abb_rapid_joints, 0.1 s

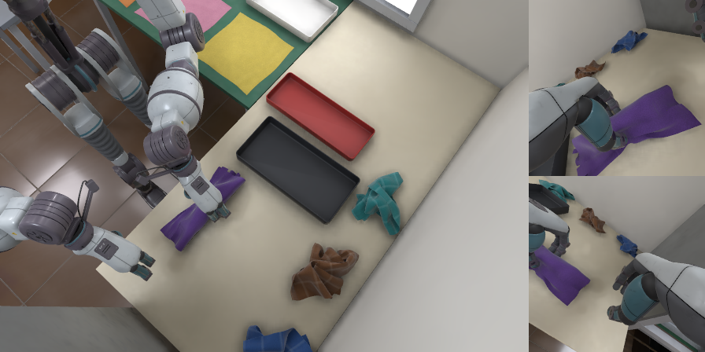R joints -2 45 -13 132 23 -72 33, 457 -272 111, -1 0 -100, 100 8 -1, 39, tips 21 28 153, 30 88 155, 6 88 155. L joints 14 13 -44 114 -11 -83 45, 489 -53 31, 0 -1 -100, -100 3 0, 41, tips 21 -22 153, 31 -83 154, 6 -84 154. Torso joints 569. Base. Camera 784 -165 1047, -22 27 -94, 78 63 0
T_ROB_R: MoveAbsJ [-2.3,45.3,-12.6,131.6,22.6,-72.4,33.0], vmax, fine, tool0;
T_ROB_R: g_MoveTo 38.8;
T_ROB_R: Set_thumb [21.3,28.5,153.2];
T_ROB_R: Set_index [30.3,87.7,154.7];
T_ROB_R: Set_middle [5.9,87.8,154.5];
T_ROB_L: MoveAbsJ [13.9,12.6,-44.4,114.1,-11.2,-83.2,44.8], vmax, fine, tool0;
T_ROB_L: g_MoveTo 41.4;
T_ROB_L: Set_thumb [20.7,-21.7,153.4];
T_ROB_L: Set_index [30.9,-83.1,154.3];
T_ROB_L: Set_middle [6.3,-83.8,154.0];
Set_torso [568.7];
Set_base [0.0,0.0,0.0];

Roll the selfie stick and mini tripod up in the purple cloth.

T_ROB_R: MoveAbsJ [-2.2,45.3,-12.6,131.6,22.7,-72.4,33.0], vmax, fine, tool0;
T_ROB_R: g_MoveTo 38.7;
T_ROB_R: Set_thumb [21.5,28.8,153.2];
T_ROB_R: Set_index [30.3,87.8,154.7];
T_ROB_R: Set_middle [5.9,87.9,154.5];
T_ROB_L: MoveAbsJ [14.1,12.5,-44.3,114.1,-11.0,-83.5,44.6], vmax, fine, tool0;
T_ROB_L: g_MoveTo 19.6;
T_ROB_L: Set_thumb [23.7,-56.5,145.4];
T_ROB_L: Set_index [29.8,-63.0,148.3];
T_ROB_L: Set_middle [6.6,-74.3,151.0];
Set_base [0.1,0.1,0.0];
